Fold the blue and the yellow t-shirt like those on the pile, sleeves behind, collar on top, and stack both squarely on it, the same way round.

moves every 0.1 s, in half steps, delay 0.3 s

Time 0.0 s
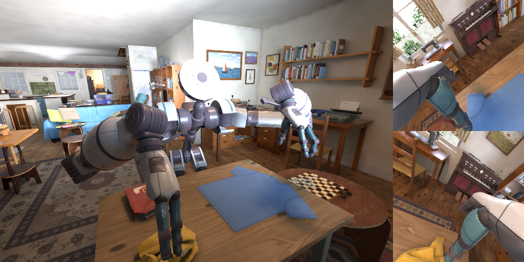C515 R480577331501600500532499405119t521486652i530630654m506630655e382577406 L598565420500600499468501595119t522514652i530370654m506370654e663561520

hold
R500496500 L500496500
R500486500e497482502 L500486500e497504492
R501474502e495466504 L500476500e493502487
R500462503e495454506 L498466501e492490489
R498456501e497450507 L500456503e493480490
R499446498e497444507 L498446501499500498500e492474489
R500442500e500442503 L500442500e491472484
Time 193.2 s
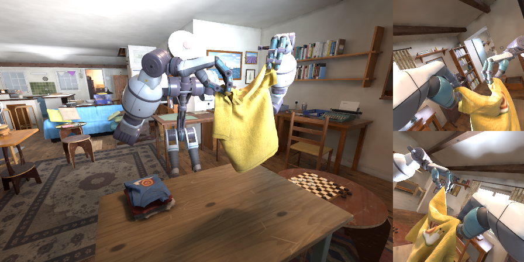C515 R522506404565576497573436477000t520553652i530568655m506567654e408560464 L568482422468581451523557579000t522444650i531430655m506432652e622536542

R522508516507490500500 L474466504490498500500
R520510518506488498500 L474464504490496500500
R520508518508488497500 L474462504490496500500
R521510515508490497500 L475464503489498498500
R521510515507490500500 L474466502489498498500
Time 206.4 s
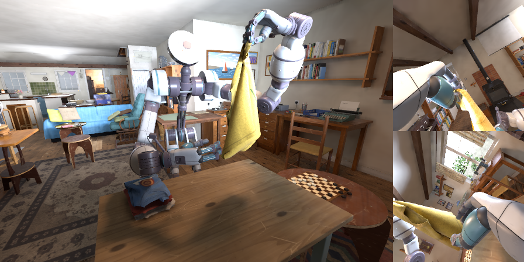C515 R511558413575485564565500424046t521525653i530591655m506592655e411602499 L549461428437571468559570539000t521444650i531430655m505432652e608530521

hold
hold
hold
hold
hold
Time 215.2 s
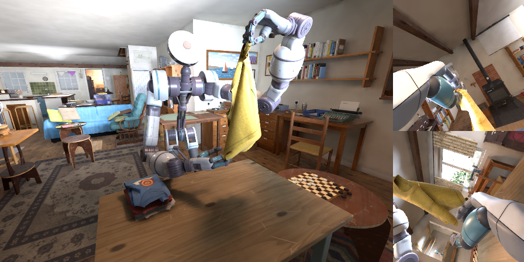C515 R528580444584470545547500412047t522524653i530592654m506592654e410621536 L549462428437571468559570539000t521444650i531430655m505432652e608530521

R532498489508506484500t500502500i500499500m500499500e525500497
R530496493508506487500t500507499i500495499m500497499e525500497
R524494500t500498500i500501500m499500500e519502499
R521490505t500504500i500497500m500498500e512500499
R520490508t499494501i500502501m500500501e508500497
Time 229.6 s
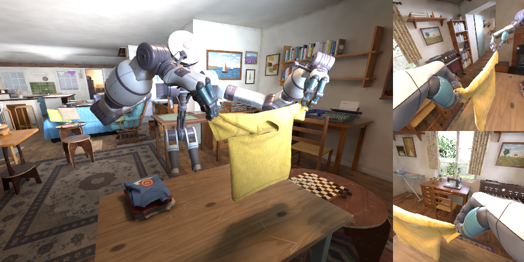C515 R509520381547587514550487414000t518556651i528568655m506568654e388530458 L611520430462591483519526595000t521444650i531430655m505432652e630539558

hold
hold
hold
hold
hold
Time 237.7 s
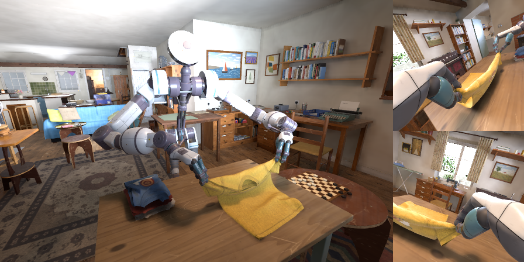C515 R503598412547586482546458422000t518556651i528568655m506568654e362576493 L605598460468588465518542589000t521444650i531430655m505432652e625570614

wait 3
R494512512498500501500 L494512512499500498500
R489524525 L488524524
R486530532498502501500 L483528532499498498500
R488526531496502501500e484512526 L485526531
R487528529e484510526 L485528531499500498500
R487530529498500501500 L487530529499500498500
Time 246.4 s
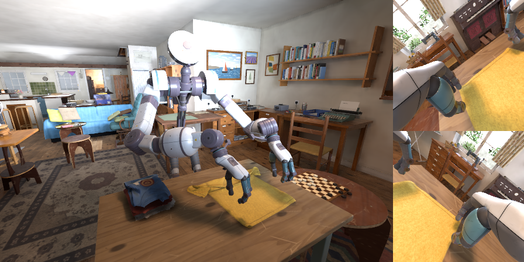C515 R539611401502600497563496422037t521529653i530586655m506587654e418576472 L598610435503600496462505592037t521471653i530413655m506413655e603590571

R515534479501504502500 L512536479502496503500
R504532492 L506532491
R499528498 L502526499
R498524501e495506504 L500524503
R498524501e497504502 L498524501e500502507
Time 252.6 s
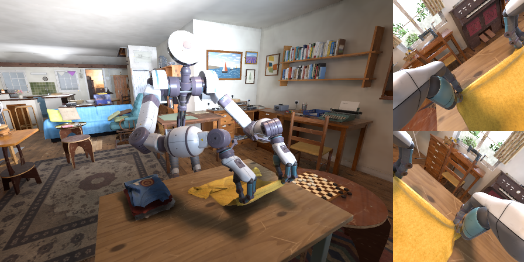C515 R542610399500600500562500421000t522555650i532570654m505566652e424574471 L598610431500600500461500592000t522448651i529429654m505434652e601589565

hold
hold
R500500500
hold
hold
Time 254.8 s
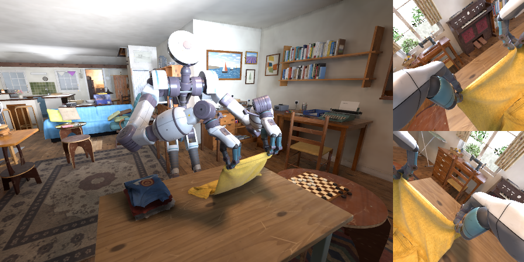C515 R530580420504600502568499427000t522555650i532570654m505566652e408569469 L585581452497600498469501595000t523448651i529429654m505434652e610584573

R479462535503494498500 L480462537498506504500
R478464538503494498500 L480464537498504504500
R478462538502496496500 L478464538500504503500
R477462536502496496500 L478462538500504503500
R477462536503496498500 L478460538500506503500
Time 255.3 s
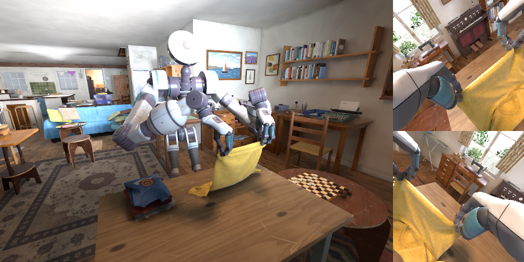C515 R525570430507600504571498430000t522555650i532570654m505566652e402568469 L580570462494600495473503596000t523448651i529429654m505434652e612583576

R479462535502494499500e479484495 L480462537501506504500
R480464534502494499500 L480464534500504503500
R480466534503496498500 L480466534500504503500
R480466534503496498500 L482464533500506503500e524472510
R479464532502496496500 L482464533498506504500e540454521
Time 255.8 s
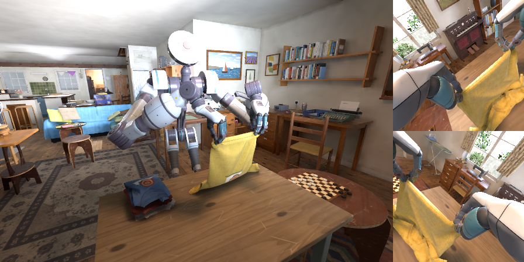C515 R519561438509599505574497433000t522555650i532570654m505566652e397566469 L574561471491599495476503597000t523447651i529428654m505434652e614581578

R481462531500494497500 L483466535e545446524
R482466533502494499500i497478491 L482468533500504503500e541448522
R485466523503496498500 L486468525500504503500e527462513
R489472518 L489472518499504506500e512482503
R491474514503498498500t504527487m501493497 L491472514499504506500e506492498
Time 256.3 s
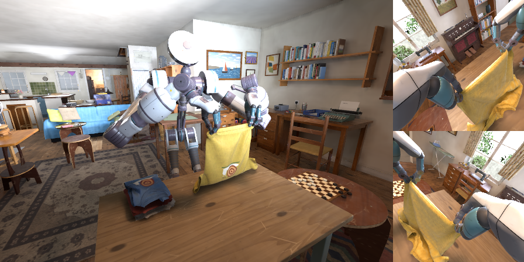C515 R513550448512599507577495436000t522555650i532570654m505566652e392563469 L569551480489599493481505598000t523447651i529428654m505434652e623570582

R492474513502496496500 L493472515e508492497
R491472514t504528487i497478490 L493472515498502501500e517472507
R491476514502496499500 L492476516498504501500e527458517
R494482509 L495484511e521468515
Rm501492496 L500496503500500503500
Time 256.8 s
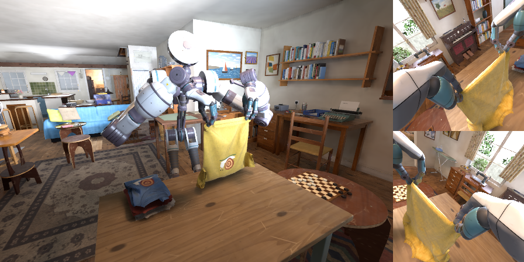C515 R511544452514599509578494438000t522555651i532569654m506566652e391561468 L566544484486599492483506598000t523447651i529428654m505434652e625567582

L500500497
hold
R500500500
hold
R500498503 L500498503
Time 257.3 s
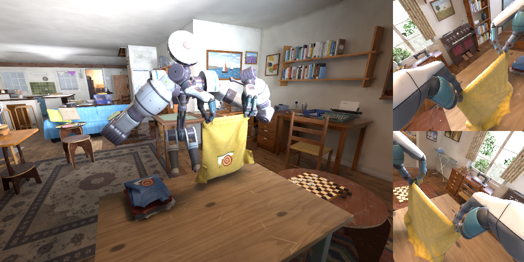C515 R510541454515598510579494439000t522555651i534569654m506566653e390560467 L565541486485599491484506599000t523447651i529428654m505434652e629561585

hold
hold
hold
hold
hold
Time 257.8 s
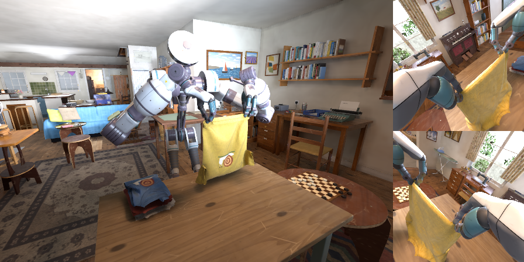C515 R510541454515598509579494439000t522555651i534569654m506566653e390560467 L565541486485599491484506599000t523447651i529428654m505434652e629561585

hold
hold
hold
hold
hold
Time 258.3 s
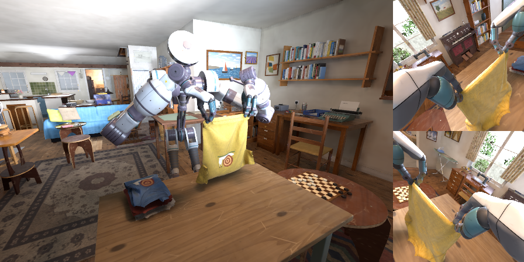C515 R510541454515598509579494439000t522555651i534569654m506566653e390560467 L565541486485599491484506599000t523447651i529428654m505434652e629561585

hold
hold
hold
hold
hold
hold
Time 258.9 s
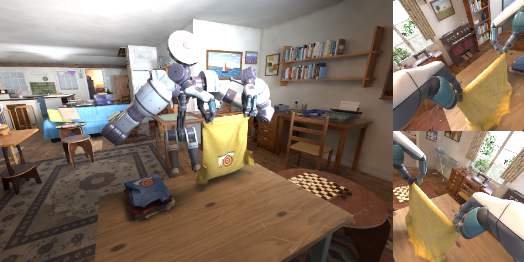C515 R510541454515598509579494439000t522555651i534569654m506566653e390560467 L565541486485599491484506599000t523447651i529428654m505434652e629561585

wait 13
R504510492500502500500 L506510491502500499500
R510522483498504501500 L511522482503498498500
R514530478 L512528476
R515528477500502503500 L512528476500496497500
R515528479498504504500 L512528479500496497500
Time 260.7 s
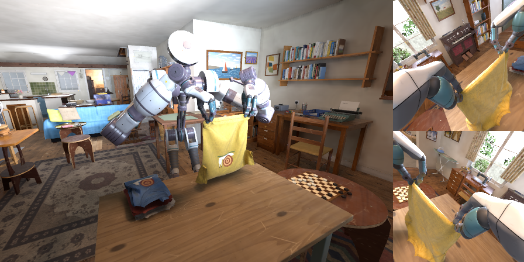C515 R510541454515598509579494439000t522555651i534569654m506566653e391560468 L565542486486599492484506599000t523447651i529428654m505434652e629561585

R515526479 L512526479502496496500
R514528478498504504500 L512528476
R513530473498504504500 L514528472500496497500
R514532472498504501500 L516532474500494497500
R516532474498504501500 L516530474500494497500
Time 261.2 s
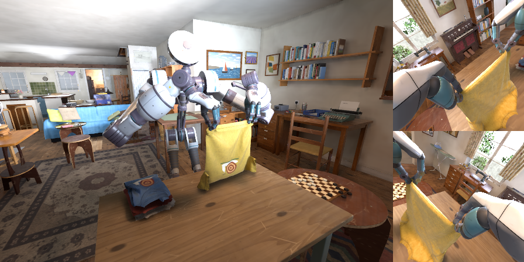C515 R514550447512599508577496436000t522555651i534569654m506566653e394563468 L569550479488599494481504598000t523447651i529428654m505434652e627564584

R517530475498506504500 L516530474502496496500
R515528477 L514528475503496498500
R510518483498504501500 L508518484
hold
hold
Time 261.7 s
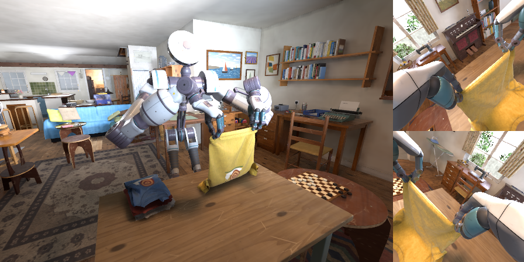C515 R518558440509599506574497433000t522555651i534569654m506566653e397565468 L574558472491599495477503597000t523447651i529428654m505434652e625566582

L501498502
hold
hold
hold
hold
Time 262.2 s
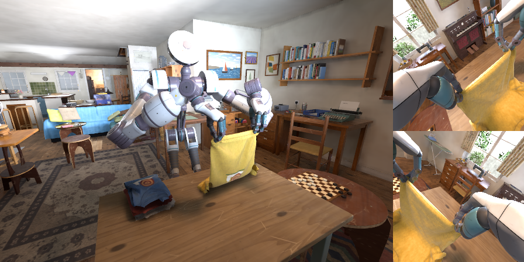C515 R519560439509599506573497432000t522555651i534569654m506566653e397565469 L574560471491599495476502597000t523447651i529429654m505434652e625567582

hold
hold
hold
hold
hold
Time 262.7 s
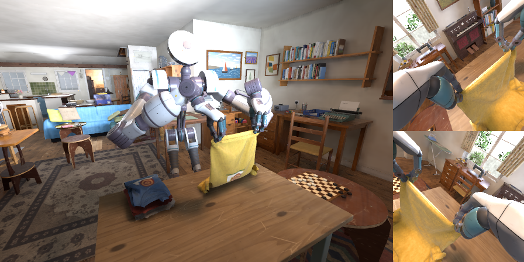C515 R519560439509599506573497432000t522555651i534569654m506566653e397565469 L574560471491599495476502597000t523447651i529428654m505434652e625567582

hold
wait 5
R502502499 L500502497
R507514490 L506514488499498498500
R514526478500502503500 L512526479500498497500
R517532473500504503500 L516532474502496499500
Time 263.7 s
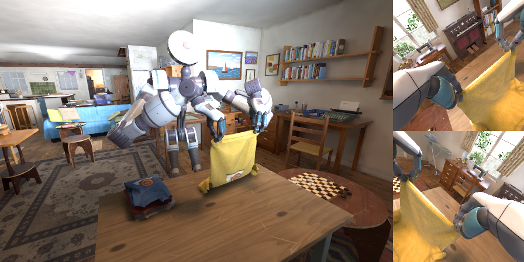C515 R519560438509599506573497432000t522555651i534569654m506566653e397565469 L574560471491599495476502597000t523447651i529428654m505434652e625567582

R517532473498504501500 L516532471502496499500
R514532472498504501500 L516534471
R514532472498504501500 L514532472500498497500
R517532473498504501500 L516530474500496497500
R517534473497504502500 L516532474500496497500
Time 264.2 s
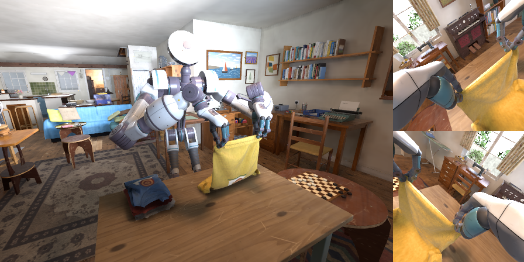C515 R523567433508600505572498430000t522555651i534569654m506566653e401567469 L578567464492600496474502596000t523447651i529429654m505434652e623569581

R519534471 L518534470500496497500
R518536470500502503500 L518536467500496497500
R518538467500504503500 L518538467500496497500
R519538469498504501500 L518538467500496497500
R519538469498504501500 L519538469500496497500
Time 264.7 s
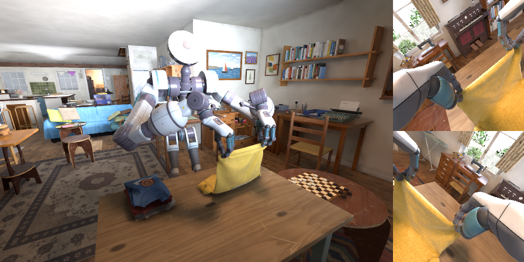C515 R528576425506600504570499428000t522555651i534569654m506566653e405569469 L583576457495600497471501596000t523447651i529429654m505434652e620572578

R518536467497504502500 L519536469
R519536469497504502500e518502497 L518538467500496497500
R519538469e519502499 L518538467
R518536467498504501500e520504500 L519536469500496497500
R518534470498504501500e523504501 L518532470
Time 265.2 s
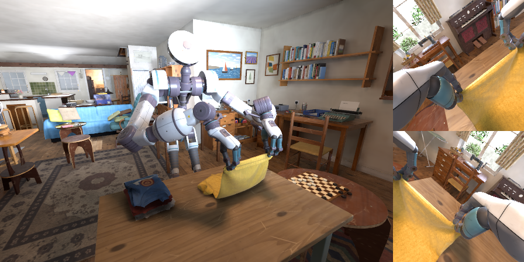C515 R533586416503600503567500426000t522555651i534569654m506566653e411571469 L588586448496600498468500595000t523447651i529429654m505434652e617575574

R519536471497504502500e523506501 L516534471500496497500
R519534471e523504501 L518534470500496497500
R518534470498504501500 L518534470500496497500
R518534470498504501500 L518536470500496497500
R516536471497504502500 L516536471
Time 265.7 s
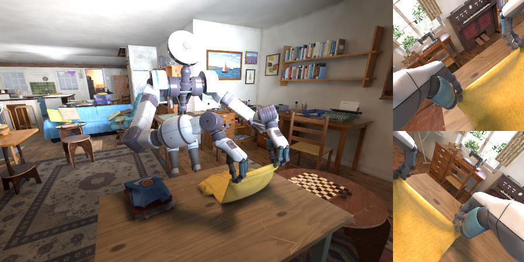C515 R538596408501600502565501424000t522555651i534569654m506566653e417572469 L593596440499600500465500593000t523447651i529429654m505434652e614577570

R518534470 L516534471499496498500
R518534470497504500500 L518534470499496498500
R518534470 L518534470499496498500
R516534471500504500500 L518534470
R518534470 L517534468500496500500
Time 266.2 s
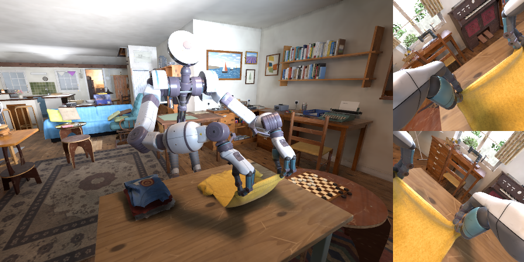C515 R542605400500600501563501422000t522555651i534569654m506566653e425572470 L597605432500600500461500592000t523447651i529429654m505434652e610580565

R518534470497504500500 L518536470500496500500
R517534473497504500500 L516534471
R514532475 L515532477e493500487
R512528479 L513528481
R510528483 L511526482
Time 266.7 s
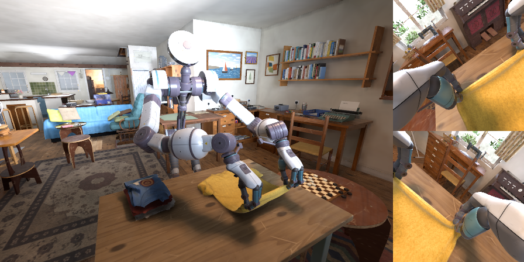C515 R547614392500600501560501420000t522555651i534569654m506566653e433573470 L602615424500600501459499591000t523447651i529429654m505434652e606581559

R508526484 L510524483
R506516491 L506516491
R502504496
R500500500 L500500500
hold
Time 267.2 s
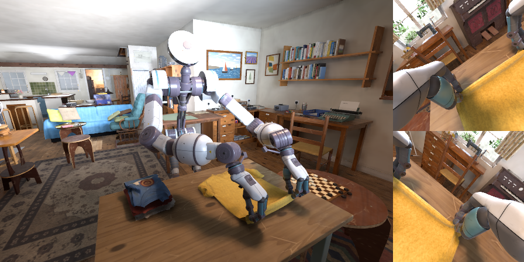C515 R550622387500600501560501420000t522555651i534569654m506566653e438572471 L605622418500600501459499591000t523447651i529429654m505434652e604581556

hold
L500500500500498500500
hold
R500500497
hold
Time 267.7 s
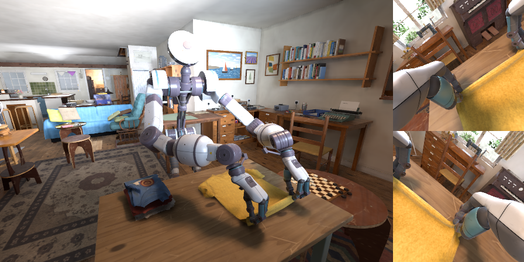C515 R550622387500600500560500420000t522555651i534569654m506566653e438572471 L605622418500600500458500591000t523447651i529429654m505434652e604582556

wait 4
R502502499t503524489i495480492m500493497 L502502499t503474488i500521491m501506497
R502502496t501511495i496488496m500498499 L502504496t501487495i500513496m501501500
R504504495t500494501i497500499m500505501 L503504493t499504501i500502500m501495502
R503504493t500491502i498501500m500504502 L503502493t498508502i499499500m500494502
R503504493t501486503i498504500m500508502 L504502495t498513502i499495500m500490502
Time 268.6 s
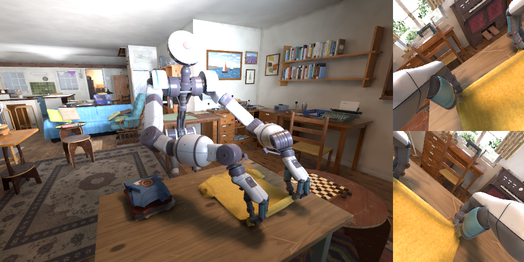C515 R551622386500600500560500420000t521555651i532569654m506566653e439572471 L606622418500600500458500591000t523448651i530429654m505434652e604582556

R504500495m500503501 L504504495t498508501i500498500m500496501
R505500494t500492501i500505500m500505500 L505502494t499506500i500496500m500496500
R506500491t500499500i500501500m500501500 L504500492t500501500i500499500m500499500
R506500491t500498499i501503500m500504500 L506500491t501503500i500495500m500496500
R506500491t500500499i500501500m500501500 L505500489t501501500i500498500m500498500
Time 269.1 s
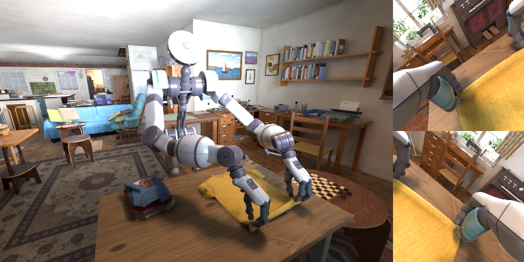C515 R551623385500600500560500420011t522542654i529573655m506573655e441571471 L607623417500600501458500591013t521459653i530426654m506425655e603581555

R503500490t500496500i500504500m500504500 L505500489t500504500i500495500m500496500
R503500490t500499500i500502500m500501500e506488495 L503500490t500501500i500499500m500499500
R506500491t500496500i500505500m500504500e508488494 L504500492t500504500i500496500m500496500
R506496491t500493500i500507500m500507500 L507496493t500507500i500494500m500494500
R504486495t500492500i500507500m500508500 L505486494m500494500
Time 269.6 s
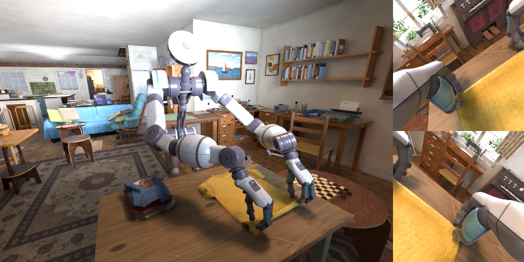C515 R553623382500600501559500420018t522539653i530577654m506577654e444569470 L608623414500600501458500591021t521463653i530421654m506421654e603580552

R504468495i500505500 L504468495
R502460496 L502460496
R501462502 L503462498500502500500
R494468522500496500500 L508468504500514500500
R484472546500492500500 L514474512500526500500
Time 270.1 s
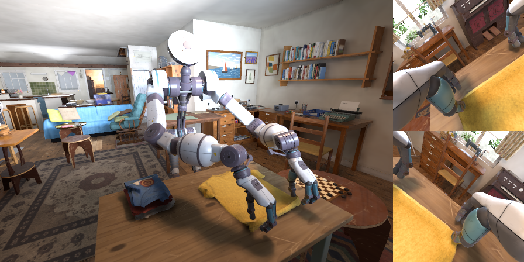C515 R554619380500600500559500420034t521531653i530585654m506585655e445566468 L609619412500600500458500591034t521470653i530415654m506415654e603578550

R478474558500490500500 L516478518500532500500
R477470561502490499500 L516478518500532500500
R477472561503492500500e450510502 L515478517500532503500e530476518
R479476560503492500500e453506500 L517480517500532503500
R481474558503490500500 L516478515501532502500
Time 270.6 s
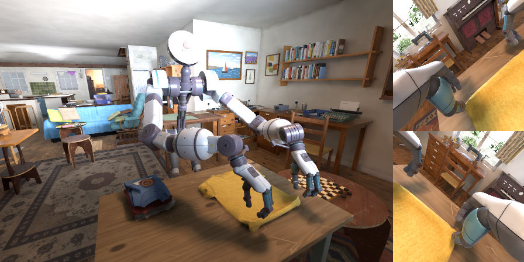C515 R551610389500600499564499423035t521530653i530585654m506586655e434570469 L612611415501600500476500597035t521470653i530415654m506415654e609574554

R479474560503490500500 L517478517501532502500
R477472561501490502500 L515478517501532502500
R479472560501490502500 L516480518501532502500
R479472560503490500500 L515478517500532500500
R480476561503490500500 L516480515500530500500
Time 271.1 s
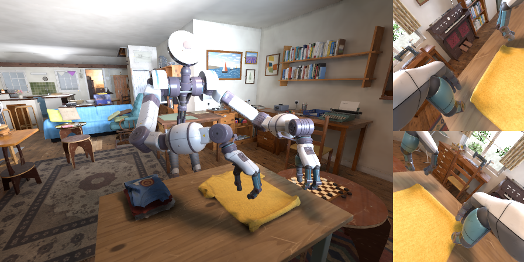C515 R545603405501600500570500429035t521530653i530585654m506586655e422572470 L616605419501600500506500600035t521470653i530415654m506415655e615568557

R487486571503484500500 L515488511501530502500
R497494581503478500500 L512496506501532502500
R502500585501476502500e477508506 L511500502501532502500
R503502586501476502500e480506507 L512500503501532502500
R503500589503476500500e483508510 L512500503501530502500
